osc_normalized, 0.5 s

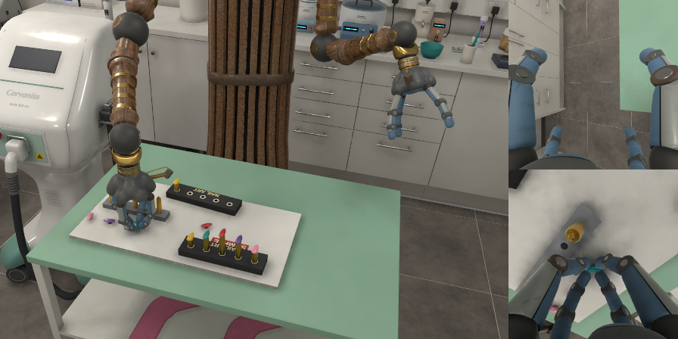R 712 -412 821, 0 0 -100, 91 -41 0, 18, tips 0 -20 180, 19 -1 180, 0 18 180, -20 0 180. L 624 440 1079, 54 19 -82, 31 -95 -2, 195, tips 0 110 179, 110 0 179, 0 -110 179, -110 0 179. Base. Camera 1797 -212 1721, -83 11 -55, 10 99 4

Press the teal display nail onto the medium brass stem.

[-0.012, -0.013, 0.172, 0.001, 0.004, 0.035, 0.97, 0.000, 0.014, -0.009, -0.028, 0.003, -0.010, 0.000, -0.025, -0.011, 0.029, -0.001, -0.011, 0.003, -0.001, -0.001, 0.000, 0.000, 0.000, -1.00, 0.000, 0.000, 0.000, 0.000, 0.000, 0.000, 0.000, 0.000, 0.000, 0.000, 0.000, 0.000, 0.000, 0.000, 0.000]
